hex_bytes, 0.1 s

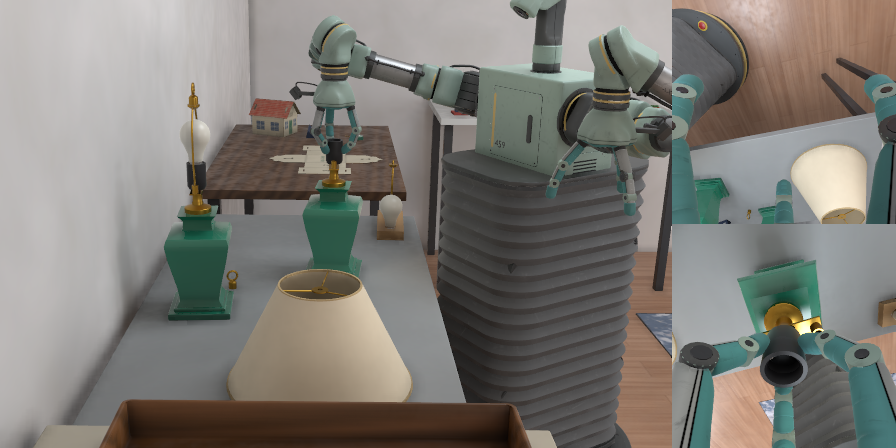R -1 402 1844, 0 100 0, 74 0 67, 30, tips 0 -23 146, 19 11 146, -21 12 146. L 458 384 1399, 0 100 0, 29 0 -96, 142, tips 0 82 147, 71 -41 147, -71 -41 147. Base. Camera 1421, 0 30 95, 100 -1 0

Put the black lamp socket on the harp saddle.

8008077FA8007FDA1FE46800800800800800800800800800800800800800800800000800800800800800800800800800800800800
